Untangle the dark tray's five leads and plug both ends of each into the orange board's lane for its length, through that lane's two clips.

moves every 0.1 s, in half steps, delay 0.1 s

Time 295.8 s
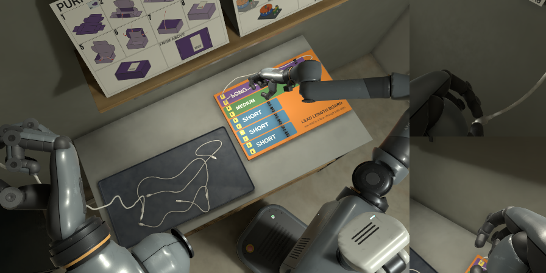C572 R536780390462586467434500575013t517526607i526567608m506544575r487540567e647707353 L435580282412463529469500405000t517466607i525444609m506455563r486457556e484677218

hold
hold
hold
hold
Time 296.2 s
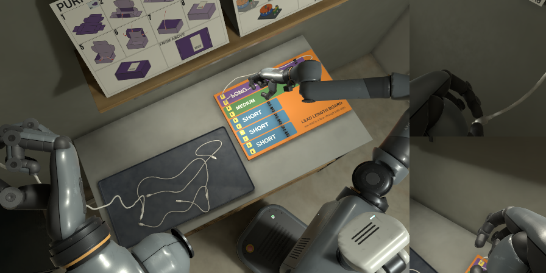C572 R536780390462586467434500575013t517526607i526567608m506544575r487540567e647707353 L435580282412463529469500405000t517466607i525444609m506455563r486457556e484677218

hold
R500504500 L500504500
R500514500e500514500 L500512500e500512500
R500524500e500526500 L500524500e502524500
R500534500e500536498 L500534500e502534500
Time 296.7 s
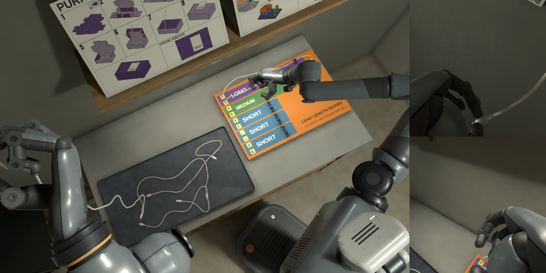C572 R536781390462587467434500575013t517526607i526567608m506544575r487540567e647708353 L435581282412463529469500405000t517466607i525444609m506455563r486457556e483678218

R500542500e500540500 L500542500e498542500
R500552500e497544503 L500552500e493552494
R500550500e498544501 L500550500e493550494
R500542500e500542500 L498542500e498542500
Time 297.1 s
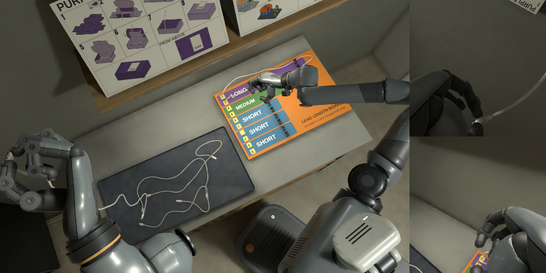C572 R536791390462587467434500575013t517526607i526567608m506544575r487540567e647716353 L435590282412463529469500405000t517466607i525444609m506455563r486457556e482688218

R500538500e500540500 L500538498e500540502
R500538500e500540500 L502540499e500540500
R502542499e500542500 L502542500e500542500
R500540498e500542498 L502538500e502538500
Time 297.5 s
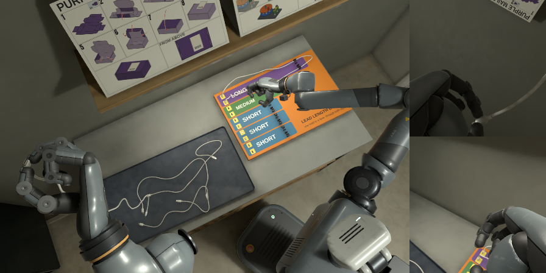C572 R536800390462587467434500575013t517526607i526567608m506544575r487540567e647725353 L435600282412463529469500405000t517466607i525444609m506455563r486457556e482697217

R500540500e500540500 L500538500e502538500
R500540500e500540500 L500540500e498542500
R500538500e500540500 L500540500e500540500
R500538500e500540500 L500538498e502538500
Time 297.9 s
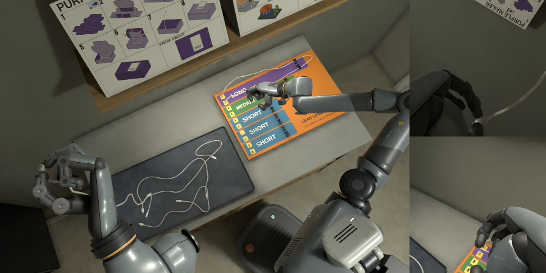C572 R536809390462587467434500575013t517526607i526567608m506544575r487540567e647734353 L435609282412463529469500405000t517466607i525444609m506455563r486457556e482706217

R500538500e500540500 L500538498e502538500
R500540500e500540500 L500540500e500542500
R500542500e500540500 L500542500e500542500
R500538500e500540500 L500540500e501540502
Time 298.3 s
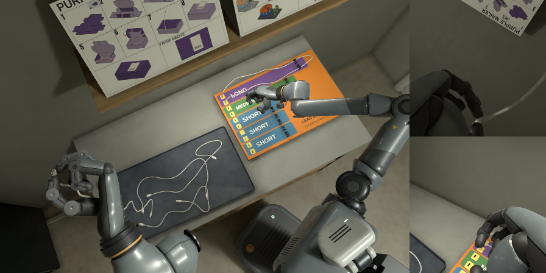C572 R536818390462587467434500575013t517526607i526567608m506544575r487540567e647743353 L435618282412463529469500405000t517466607i525444609m506455563r486457556e482715217

R500538500e500540498 L500538500e501540502
R500538498e500540500 L502536499e502538500
R500534498e502538499 L500532498e505534503
R500522500e503534497 L500522500e511524507
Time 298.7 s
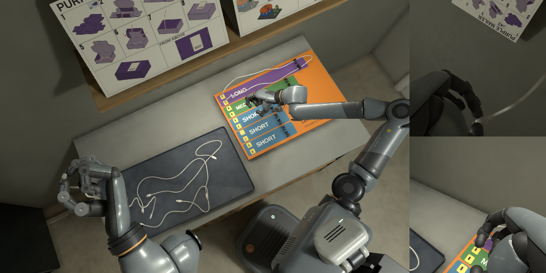C572 R536827390462586467434500575013t517526607i526567608m506544575r487540567e647752353 L435626282412463529469500405000t517466607i525444609m506455563r486457556e482724218

R500510500e502518499 L500512500e507512504
hold
hold
hold
